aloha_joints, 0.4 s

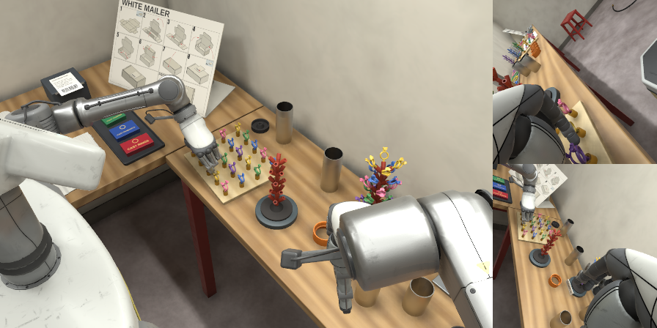R joints 79 95 -47 133 -71 64 -161, 388 -196 389, 0 0 -100, 71 70 0, 104, tips 9 -10 133, 25 112 135, 7 113 135, -11 113 131. L joints 19 65 -19 104 102 -75 -77, 539 383 48, 19 -6 -98, 12 99 -4, 15, tips 15 -28 134, 17 -72 135, 7 -47 81, -11 -43 72. Torso joints 721. Base. Camera 69 -405 960, 43 56 -71, 77 -64 -3
[0.330, 1.129, -0.323, 1.816, 1.780, -1.301, -1.347, 0.14, 0.015, -0.028, 0.134, 0.017, -0.072, 0.135, 0.007, -0.047, 0.081, -0.011, -0.043, 0.072, 1.375, 1.660, -0.817, 2.324, -1.243, 1.124, -2.810, 1.00, 0.009, -0.010, 0.133, 0.025, 0.112, 0.135, 0.007, 0.113, 0.135, -0.011, 0.113, 0.131, 0.721, 0.000, 0.000, 0.000]

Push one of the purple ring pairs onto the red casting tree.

[0.330, 1.129, -0.323, 1.817, 1.780, -1.301, -1.347, 0.06, 0.016, -0.034, 0.134, 0.017, -0.065, 0.135, 0.007, -0.047, 0.081, -0.011, -0.043, 0.071, 1.375, 1.659, -0.817, 2.324, -1.243, 1.124, -2.810, 1.00, 0.009, -0.010, 0.133, 0.025, 0.112, 0.135, 0.007, 0.113, 0.135, -0.011, 0.113, 0.131, 0.721, 0.000, 0.000, 0.000]
